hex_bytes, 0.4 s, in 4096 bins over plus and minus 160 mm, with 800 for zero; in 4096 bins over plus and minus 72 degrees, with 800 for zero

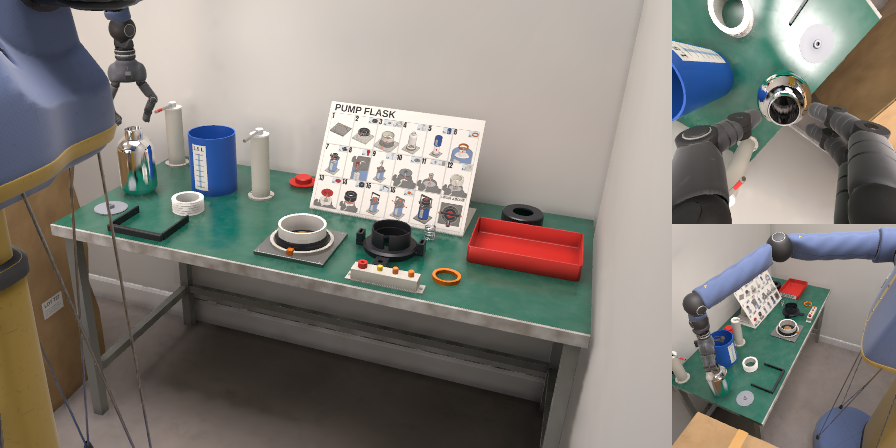R -615 597 1995, 0 100 0, -96 0 -26, 60, tips 0 -42 176, 15 41 178, -15 41 178. Base. Camera 846, 1 43 90, 100 -2 0

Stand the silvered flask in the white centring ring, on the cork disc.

8087F69108008008009A8800800800800800800800800800800800800
